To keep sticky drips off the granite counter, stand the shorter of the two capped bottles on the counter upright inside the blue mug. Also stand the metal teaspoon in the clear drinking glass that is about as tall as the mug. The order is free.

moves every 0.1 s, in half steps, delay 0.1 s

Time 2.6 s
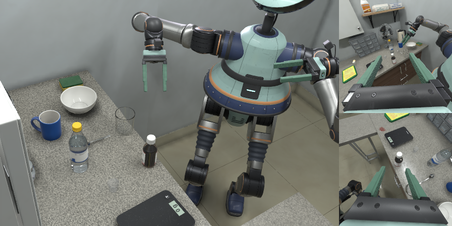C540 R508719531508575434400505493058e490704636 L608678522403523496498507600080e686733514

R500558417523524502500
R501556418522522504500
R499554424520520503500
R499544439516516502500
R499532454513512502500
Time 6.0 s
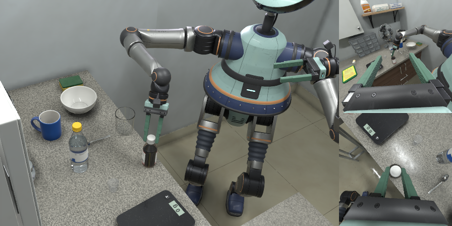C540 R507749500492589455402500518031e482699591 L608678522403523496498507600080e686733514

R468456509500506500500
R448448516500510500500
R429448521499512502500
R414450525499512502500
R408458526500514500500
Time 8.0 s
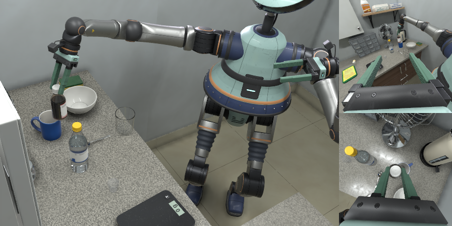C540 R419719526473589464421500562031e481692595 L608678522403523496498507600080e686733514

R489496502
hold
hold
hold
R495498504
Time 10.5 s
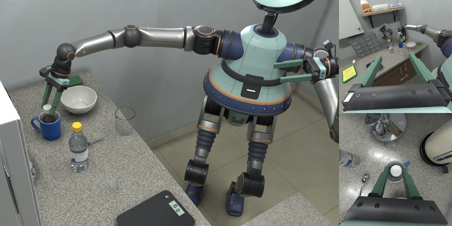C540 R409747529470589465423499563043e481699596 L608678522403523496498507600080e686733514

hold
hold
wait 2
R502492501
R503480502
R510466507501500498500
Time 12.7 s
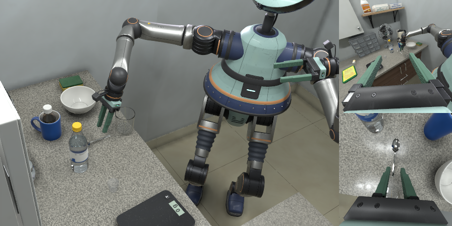C540 R460767530475595480436499577028e482700612 L608678522403523496498507600080e686733514

hold
hold
R500500500
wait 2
R500504500502500497500
R500508497506500492500
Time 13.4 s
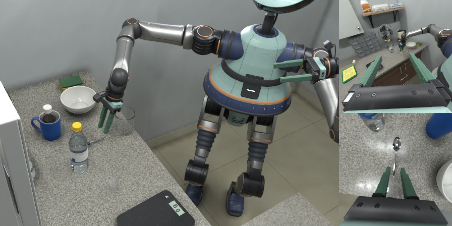C540 R460767530476595481436499576028e482700611 L608678522403523496498507600080e686733514

R501516496510500487500
R501522496512502484500
R500532497511502486500
R500538497508500489500
R498536499505500494500
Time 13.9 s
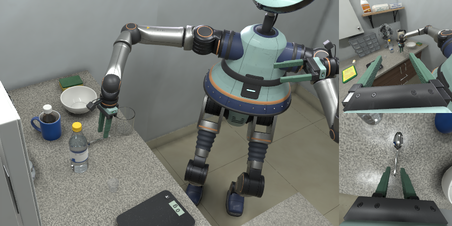C540 R460774529487599490436500577028e481702604 L608678522403523496498507600080e686733514

R498530499e497498490
R498520499
R498508499
hold
hold
R500506500500500500496
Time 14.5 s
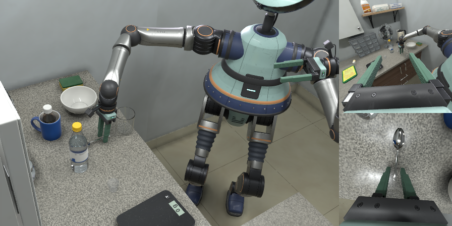C540 R460779529489599491436500577028e481702601 L608678522403522496498507600080e686733515

hold
R501504498498500499496
R502504497498500499496
R502504497498500499496
hold
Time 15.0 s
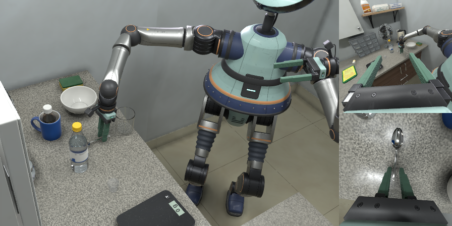C540 R460779529489599492436499577020e481702602 L608678523403522496498507600080e686733515

R504504495498500499496
hold
R505504494498500499496
hold
R504504495498498499497
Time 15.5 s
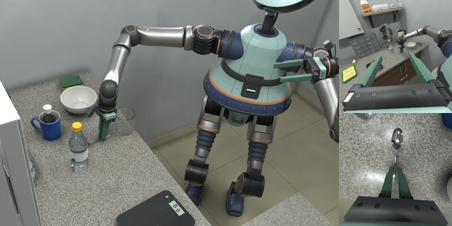C540 R460779529489599492437499577013e481702601 L608678522403522496498507600080e686733515

hold
R502504497498500499497
hold
hold
R501504498500500500497
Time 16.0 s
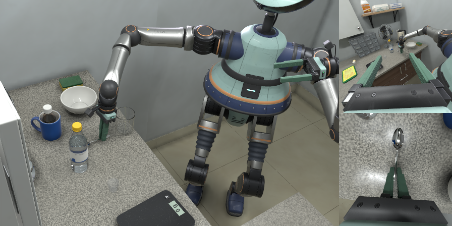C540 R460779529489599491436500577008e481702601 L608678522403522496498507600080e686733515

hold
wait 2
R500496500
R500486500498502499500
R501470498498506496500
R505460496499510492500
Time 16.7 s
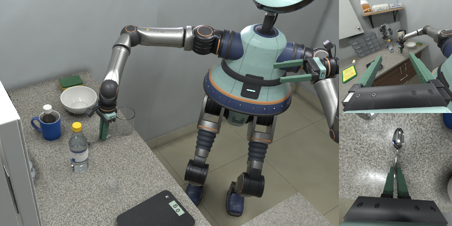C540 R460778529489599491437500577007e481702602 L608678522403523496498507600080e686733514

R509456494498516486500
R512458494497522480500
R516460495497526478500
R519460494495528476500
R521460496495528476500
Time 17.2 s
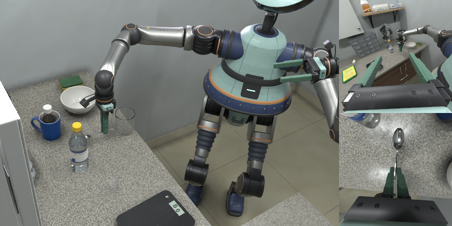C540 R463767527502599490452510587007e481701602 L608678522403523496498507600080e686733514

R521460498496528475500
R523460502496528475500
R524460505496528475500
R525458504496528475500
R525460504496528475500
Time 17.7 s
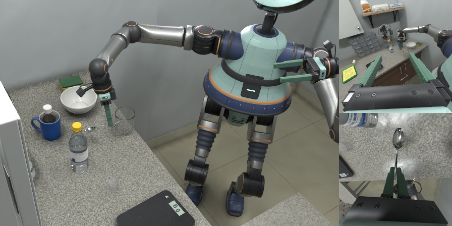C540 R469756527521596482480522596007e481699605 L608678522403523496498507600080e686733514

R525462506495528476500
R525462506495528476500
R524462508496528475500
R524462508496528475500
R524464508496528475500
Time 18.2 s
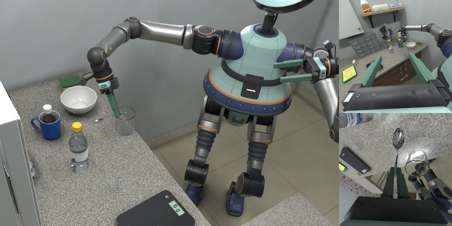C540 R476745529536588471512527596007e482698612 L608678522403522496498507600080e686733514

R522466507496528475500
R522468507496530475500
R520470507495528476500
R520472507495528476500e510504540
R518474506496528475500e511506538
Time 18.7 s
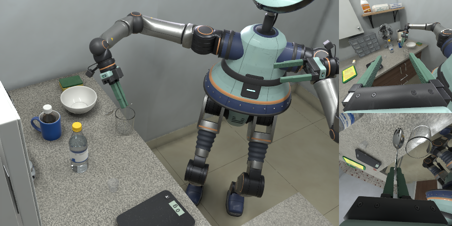C540 R482736531546577456544524587007e484697622 L608678522403523496498507600080e686733514

R515478506496528475500e513506540
R514480505496528475500
R512482504496528475500
R510486503496528475500
R508490503495528476500
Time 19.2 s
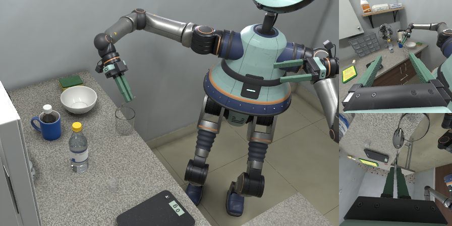C540 R486730532548564441570513570007e488699632 L608678522403523496498507600080e686733514

R506492502496526479500
R503494500496520482500
R500496500497514488500
R500498500498508493500
R500500500500502497500
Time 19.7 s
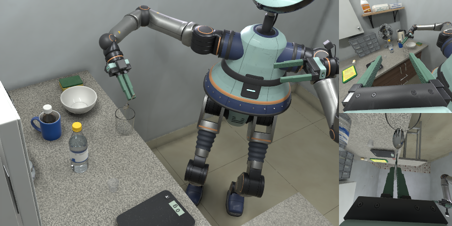C540 R488728533545554428584501554007e492699640 L608678522403523496498507600080e686733514

hold
R500500500
hold
hold
R499512502
R499526504500502500500
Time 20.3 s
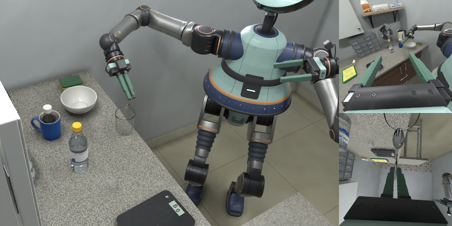C540 R488728533545553428585500553007e492699640 L608678522403523496498507600080e686733514

R497546508
R494564511e502510504 Le500498500
R490574513502500501500e502512501
R488576516e502510501
R492564514e502510501
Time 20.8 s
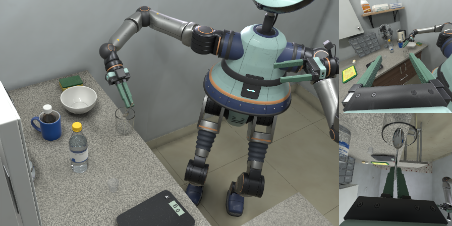C540 R487742535544553428585500552007e493700641 L608678522403523496498507600080e686733514

R494550511
R495534506
R498516503
R499506502
hold
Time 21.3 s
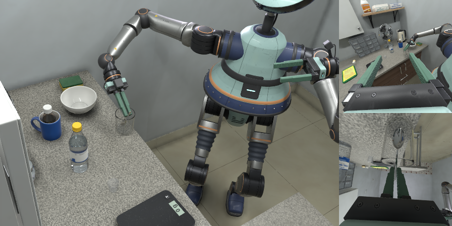C540 R485754537544553428585500552007e492702640 L608678522403523496498507600080e686733514

hold
hold
R500500500500500500521
hold
hold
hold
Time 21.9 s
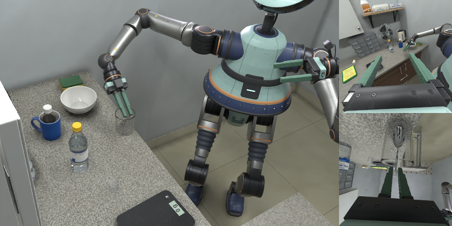C540 R485754538544553428585500552018e492702640 L608678522403523496498507600080e686733514

hold
hold
R498496503
R496490509
R490478517
R485464526
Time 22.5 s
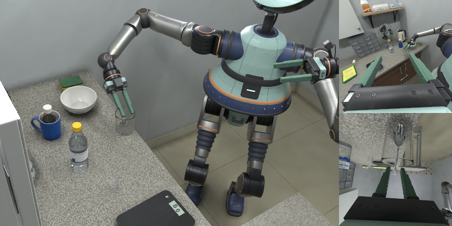C540 R485753538544553428585500552028e493702641 L608678522403523496498507600080e686733514

R479450534
R477438540
R476432542500500500540e518494523
R477430540500500500540e514498518
R482440531498500499540
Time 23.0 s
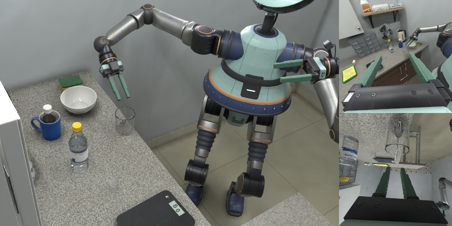C540 R479739548544554428585500552030e497700647 L608678522403523496498507600080e686733514

R487456520498500499540
R494476511500498500532
R498490503
R498500499500500500500
hold
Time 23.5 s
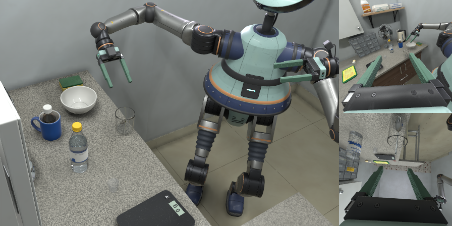C540 R476729553544554428585500552075e498699648 L608678522403522496498507600080e686733515

hold
hold
hold
hold
hold
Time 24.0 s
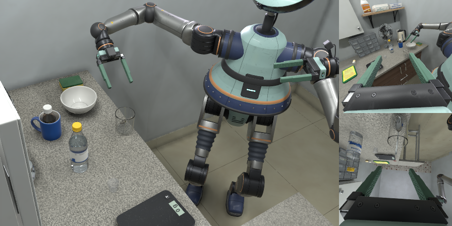C540 R476729553544553428585500552080e498699648 L608678522403523496498507600080e686733515

hold
hold
hold
hold
hold
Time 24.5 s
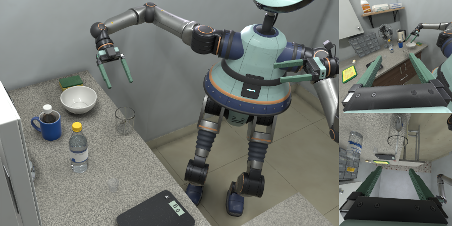C540 R476729553544553428585500552080e498699648 L608678522403523496498507600080e686733515

done
